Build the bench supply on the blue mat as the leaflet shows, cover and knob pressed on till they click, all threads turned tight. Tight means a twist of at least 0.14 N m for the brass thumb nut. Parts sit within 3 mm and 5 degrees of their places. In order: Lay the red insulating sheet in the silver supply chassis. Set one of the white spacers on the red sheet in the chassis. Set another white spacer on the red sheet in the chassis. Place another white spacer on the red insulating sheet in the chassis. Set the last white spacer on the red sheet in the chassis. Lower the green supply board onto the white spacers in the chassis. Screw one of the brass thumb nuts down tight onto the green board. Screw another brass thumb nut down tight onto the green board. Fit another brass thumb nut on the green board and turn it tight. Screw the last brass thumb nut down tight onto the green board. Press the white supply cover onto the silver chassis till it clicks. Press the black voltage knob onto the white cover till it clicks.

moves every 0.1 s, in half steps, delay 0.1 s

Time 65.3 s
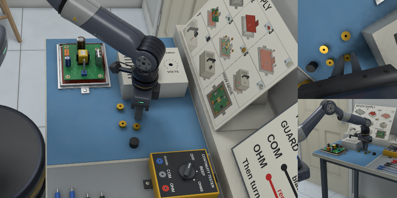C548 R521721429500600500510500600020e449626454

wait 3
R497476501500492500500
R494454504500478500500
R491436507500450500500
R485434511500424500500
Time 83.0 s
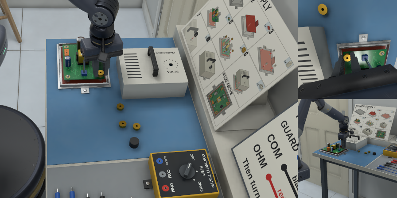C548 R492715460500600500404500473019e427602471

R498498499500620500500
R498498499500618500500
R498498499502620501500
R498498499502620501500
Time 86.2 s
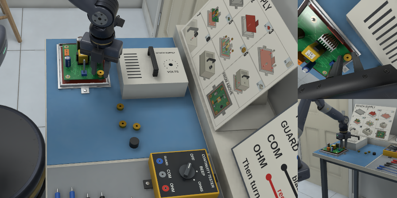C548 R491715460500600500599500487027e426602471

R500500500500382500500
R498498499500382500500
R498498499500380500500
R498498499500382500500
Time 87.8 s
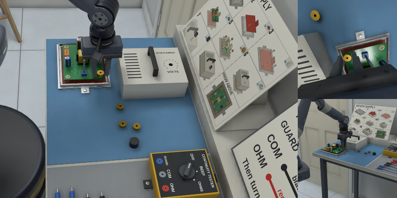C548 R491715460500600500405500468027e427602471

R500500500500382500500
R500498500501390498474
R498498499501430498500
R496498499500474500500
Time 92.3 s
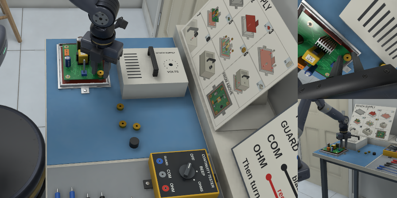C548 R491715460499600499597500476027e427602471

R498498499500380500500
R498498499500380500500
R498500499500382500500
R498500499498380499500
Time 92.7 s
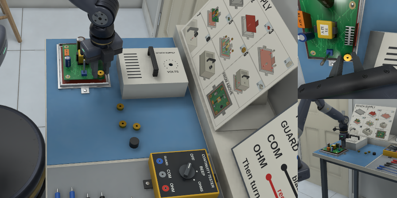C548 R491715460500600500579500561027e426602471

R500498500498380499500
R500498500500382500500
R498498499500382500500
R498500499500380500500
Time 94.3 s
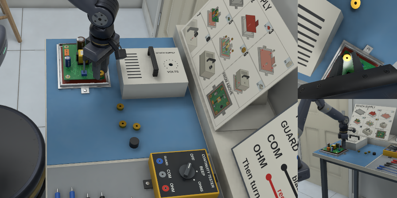C548 R491715460500600500454500411025e427602471

hold
hold
hold
R498498499500550500500
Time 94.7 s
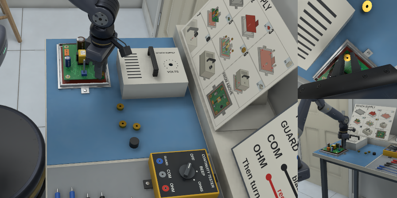C548 R491715460500600500464500407019e427602471

R498498499500600500500
R498498499500620500500
R499498497500620500500
R499498497500620500500
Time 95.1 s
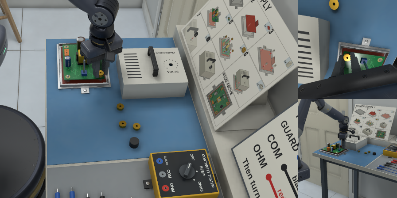C548 R491715460500600500412500452019e427602471

R499498497500620500500
R499498497500620500500
R499498497502620501500
R499498497502620501500
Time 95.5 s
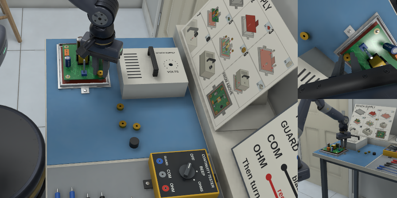C548 R492715460501600500408501539019e426602471

R497498497500618500500
R497498497500618500500
R496498499500620500500
R496498499502622501500
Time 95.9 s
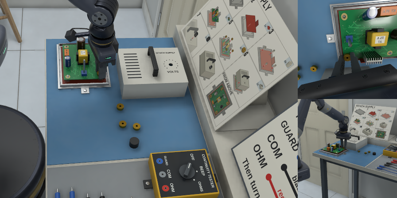C548 R492715460501600500473501596019e426602471

R496498499502620501500
R496498499502618501500
R496498499502620501500
R496498499502622501500
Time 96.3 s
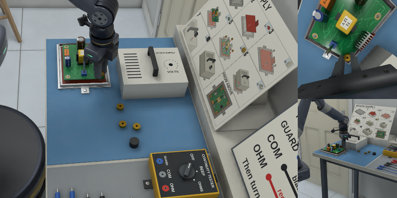C548 R492715460501600499558500581019e426602471

R496498499502620501500
R496498499502620501500
R498498499500622500500
R498498499499622502500
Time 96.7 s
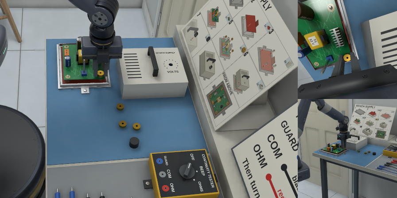C548 R492715460500600500600500505019e427602471

R498498499502620501500
R498498499502618501500
R498498499500618500500
R498498499500622500500
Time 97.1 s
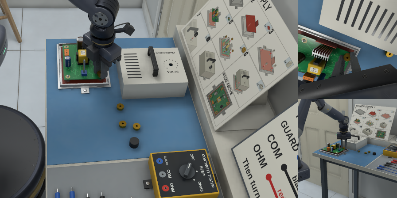C548 R491716460500600500566500425019e427602471

R498498499500614500500
R498498499500570500500
R498498499500526500500
hold
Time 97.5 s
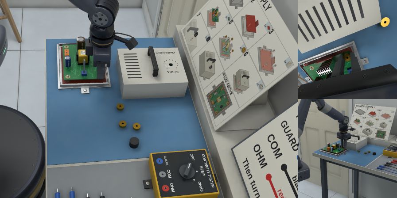C548 R491716460500600500507500400019e427602471

hold
R498498499500500500510
R498498499500500500508
hold
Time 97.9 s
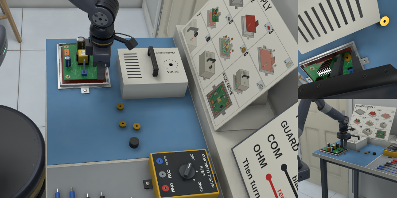C548 R491715460500600500507500400028e427602471

R498498499
R498498499500492500500
R498498499500450500500
R498498499500406500500
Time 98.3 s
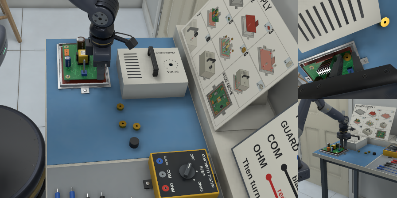C548 R491715460500600500514500401027e427602471

R498500499500386500500
R500500500500382500500
R500500500500382500500
R498498499500382500500
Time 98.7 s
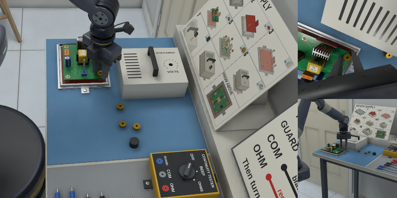C548 R491715460500600500589500455027e427602471

R498498499500382500500
R498498499500380500500
R498500499500380500500
R498500499500382500500
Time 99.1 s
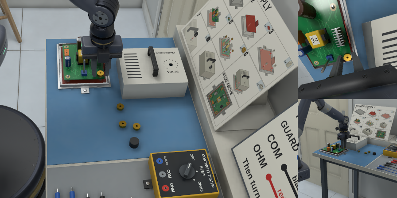C548 R491715460500600499595501531027e427602471

R498498499500384500500
R498498499500382500500
R498498499500382500500
R500500500500380500500
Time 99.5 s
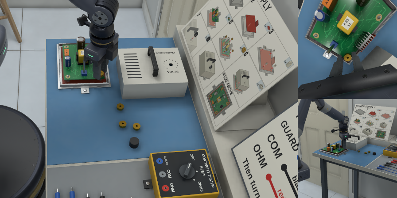C548 R491715460500600499536501593027e426602471

R500500500500382500500
R498498499500390500474
R498498499500430500500
R498498499500476500500
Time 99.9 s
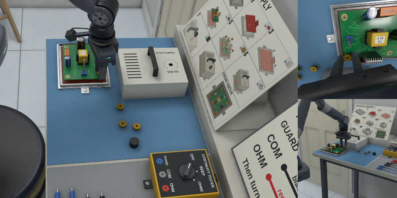C548 R491715460500600500456500590021e427602471

hold
hold
hold
R498500499500550500500
R498500499500600500500
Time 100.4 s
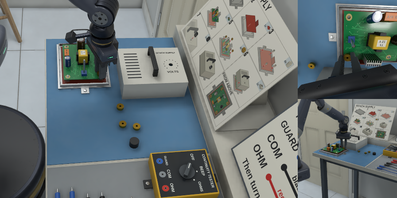C548 R491715460500600500457500590020e426602471

R498500499500616500500
R499500497500618500500
R499500497500620500500
R499500497500620500500
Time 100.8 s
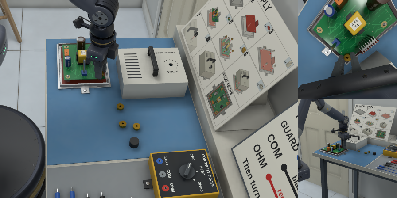C548 R491715460500600499541500591020e427602471

R499500497500618500500
R499500497500618500500
R499500497500620500500
R499498497500618500500
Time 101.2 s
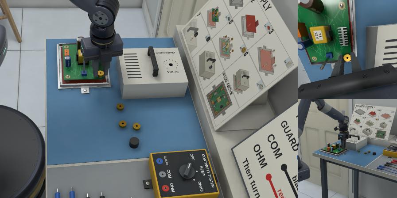C548 R491715461500600500597500525020e427602471

R497498497500620500500
R497498497500620500500
R497498497500618500500
R497498497500618500500
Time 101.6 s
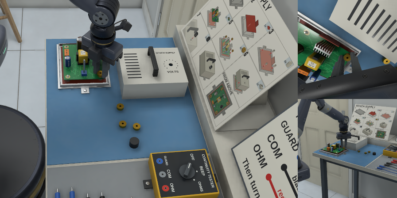C548 R492715461500600500580500440020e427602471

R497498497500620500500
R496498499500612500500
R496498499500568500500
hold
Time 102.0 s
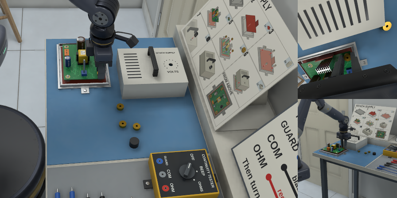C548 R492715460500600500511500401020e427602471

R498498499500504500500
hold
R499498497500502500510
R499498497500500500507
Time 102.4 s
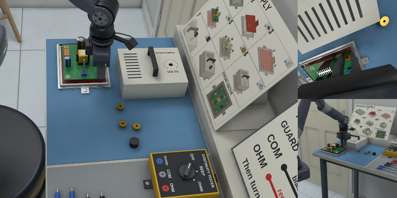C548 R491715460500600500506500400020e427602471

hold
hold
R497500501500492500500
R497500501500452500500
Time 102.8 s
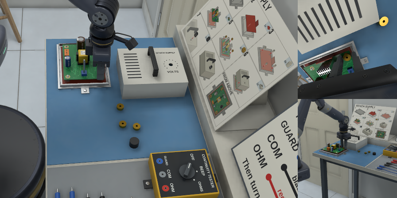C548 R491715460500600500507500400027e427602471

R498498499500410500500
R498498499500390500500
R500500500500384500500
R500500500500382500500
